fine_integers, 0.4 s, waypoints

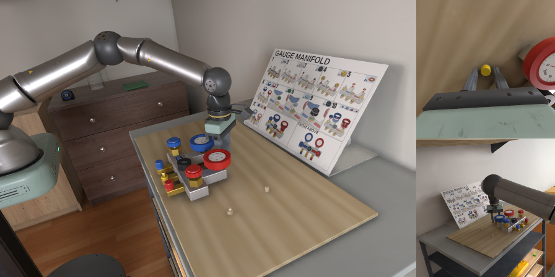R 632 -244 27, 0 0 -100, -80 -61 0, 36. Camera 349 -864 439, 32 83 -46, 91 -41 -11
63155,-24399,2689,-28143,13941,50,3588

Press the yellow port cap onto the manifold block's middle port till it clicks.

63145,-24443,2645,-28204,13820,42,1088
